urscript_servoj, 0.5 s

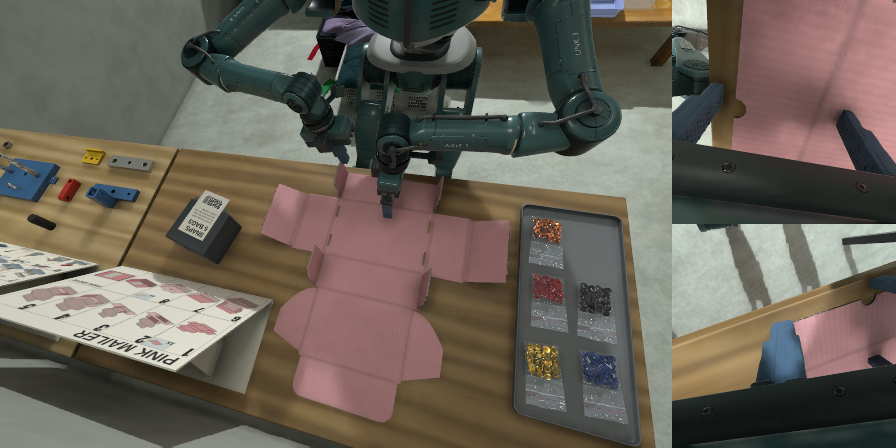R joints 64 50 -76 128 -103 80 -105, 335 -114 47, 0 27 -96, -1 96 27, 0. L joints 73 20 -89 103 73 -89 -6, 391 19 14, 1 0 -100, 100 0 1, 109. Torso joints 319. Base. Camera 781 97 702, -37 -25 -90, -27 95 -16
servoj([1.1150, 0.8791, -1.3227, 2.2420, -1.7892, 1.3969, -1.8376]) # right
rq_move(255) # right
servoj([1.2791, 0.3444, -1.5461, 1.7998, 1.2755, -1.5561, -0.1129]) # left
rq_move(2) # left
set_torso([0.319])
set_base([0.000, 0.000, 0.0000])

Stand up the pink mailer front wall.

servoj([1.1339, 0.8540, -1.3116, 2.1767, -1.7600, 1.4060, -1.8785]) # right
servoj([1.2592, 0.3405, -1.5549, 1.7595, 1.2950, -1.5429, -0.1498]) # left
rq_move(0) # left
set_torso([0.318])
set_base([0.000, 0.000, -0.0006])
